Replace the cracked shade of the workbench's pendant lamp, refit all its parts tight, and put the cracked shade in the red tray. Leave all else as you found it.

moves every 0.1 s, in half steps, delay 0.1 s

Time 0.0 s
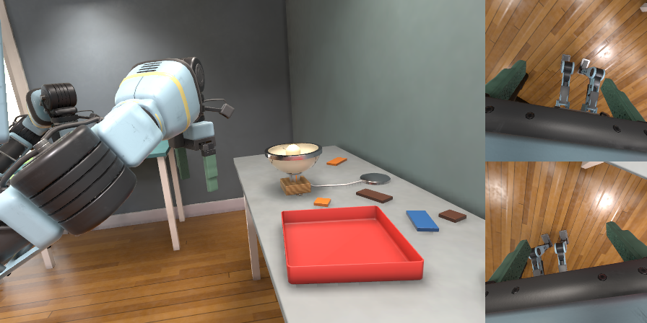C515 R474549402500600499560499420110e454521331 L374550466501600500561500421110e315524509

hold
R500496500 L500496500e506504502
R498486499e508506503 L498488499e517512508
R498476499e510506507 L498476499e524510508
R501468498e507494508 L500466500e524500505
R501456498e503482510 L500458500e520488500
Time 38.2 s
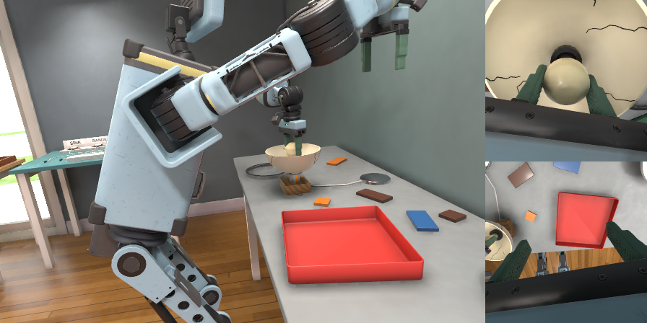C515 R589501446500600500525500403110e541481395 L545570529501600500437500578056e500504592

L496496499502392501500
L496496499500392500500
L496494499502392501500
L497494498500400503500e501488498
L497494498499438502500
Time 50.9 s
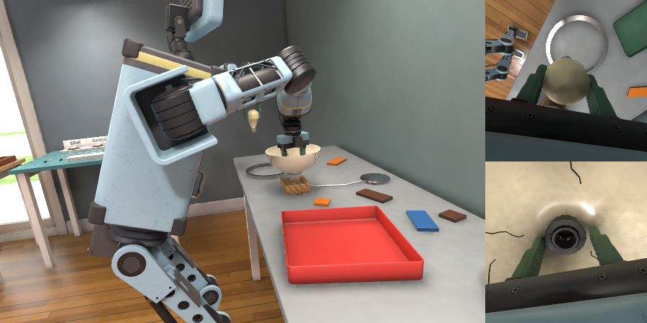C515 R544585529500600500593500536064e537495460 L511542595500600500589500546055e440504622

hold
hold
hold
R500500500500492500500
R500500500500456500495
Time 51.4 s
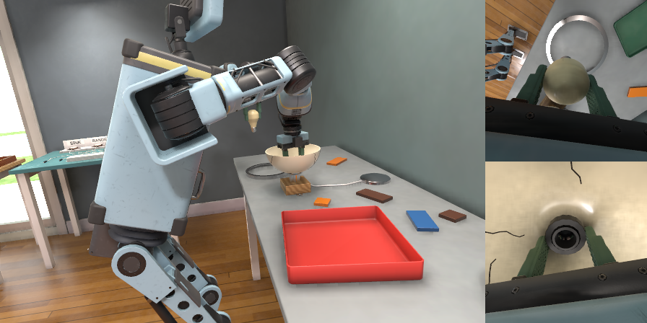C515 R543585529500600500593500537053e537495460 L511542595500600500589500546055e440504622

R500500500501416498500
R500500500501398498500
R501500498501394498500
R500500497501394498500
R500500497501394498500
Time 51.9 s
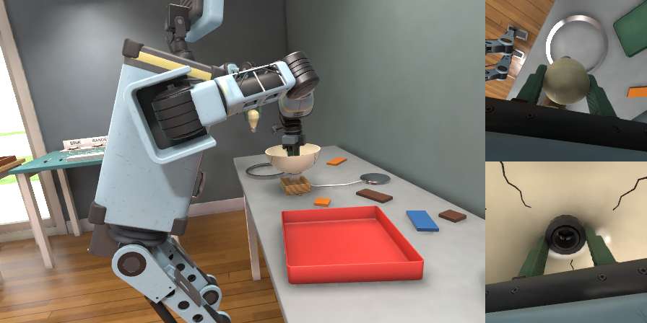C515 R544585529499600500527500596053e539500457 L511542595500600500589500546055e440504622

R500500497501394498500
R499500494501394498500
R499500494501394498500
R500500493501394498500
R500500493501394498500
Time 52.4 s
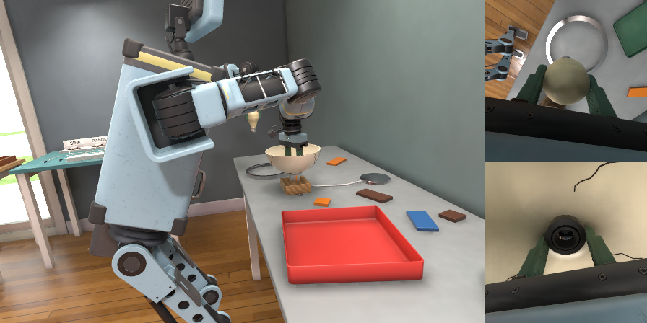C515 R543585530500600500434500575053e540504456 L511542596500600500589500546055e440504622

R502500491500394500500
R502500491498394499500e504504495
R503500490498394499500e504502495
R503500490498396499500
R504500488498396499500
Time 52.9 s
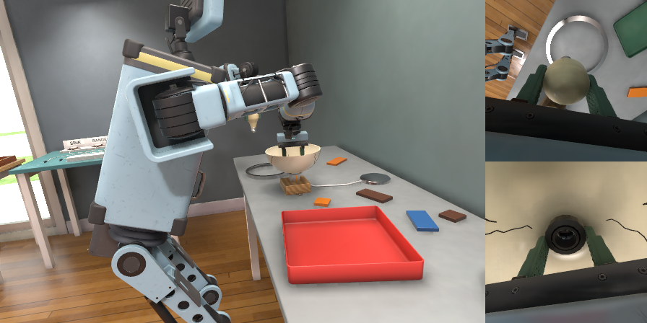C515 R543584530500600500400500495053e541506455 L511542596500600500589500546055e440504622

R506502489500394497500
R506502489500394497500
R507502490500396497500
R507502490500394497500
R509502492500394497500
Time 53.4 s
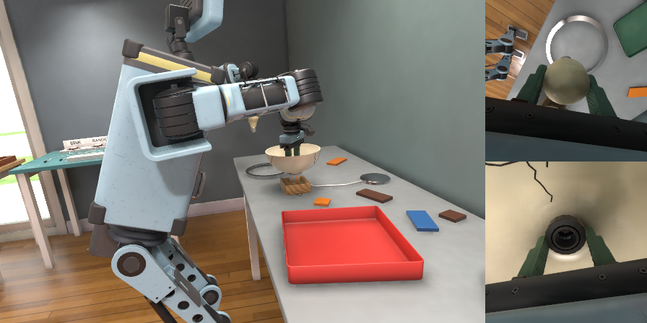C515 R542584530499600500459500409053e542510454 L511542595500600500589500546055e440504622

R509502492500394497500
R510502493500396497500
R510502493501396498500
R509502494501396498500e502498494
R509502494501394498500
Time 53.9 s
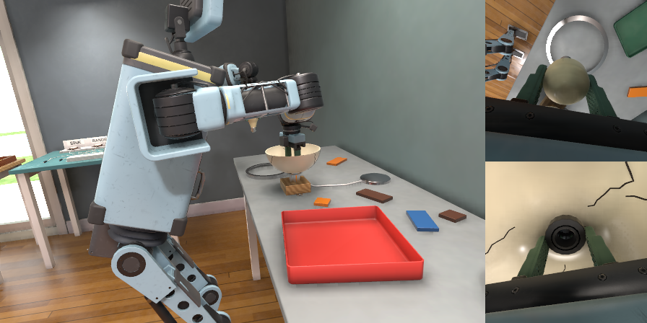C515 R542584529499600499554500416053e542511454 L511542595500600500589500546055e440504622

R509502494501394498500
R508502496501402498500
R508502496501440498500
R507502498501480498500
hold
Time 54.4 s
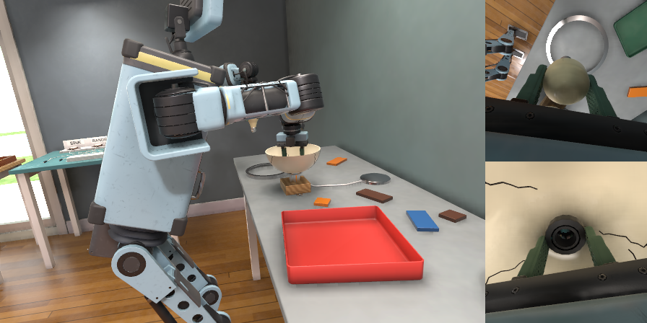C515 R543584529500600499595500468053e542512453 L511542595500600500589500546055e440504622

R507502498501500498500
hold
hold
R507502498501502498511
hold
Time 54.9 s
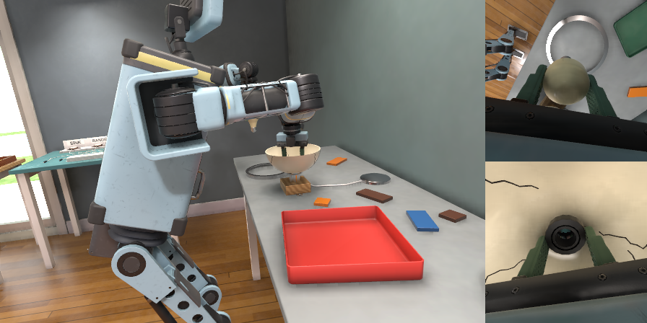C515 R543584529500600499595500469062e542512453 L511542595500600500589500546055e440504622

hold
hold
R499500502500508500500
R500500500500546500500
R500502500500586500500
